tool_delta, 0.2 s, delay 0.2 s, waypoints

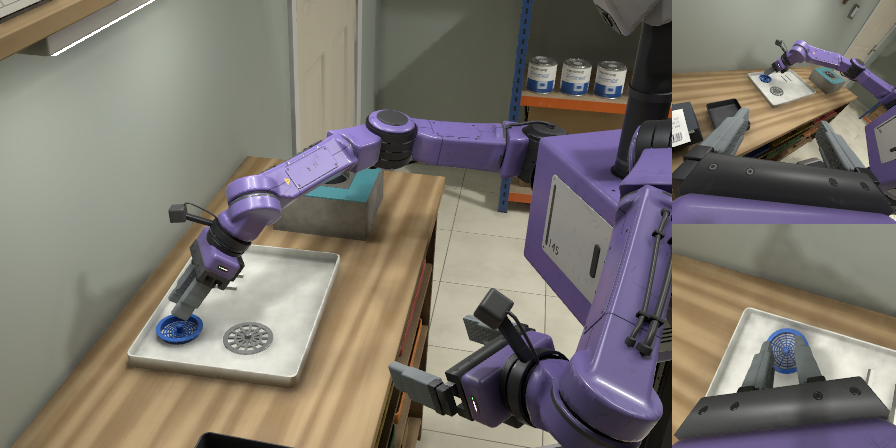R -250 732 1010, -59 79 -18, -29 0 96, 30. L 108 520 630, -51 37 78, 80 -13 58, 94. Base. Camera 793, 0 50 87, 100 0 0

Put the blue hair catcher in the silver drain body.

R492500523 L500500500 B500500500
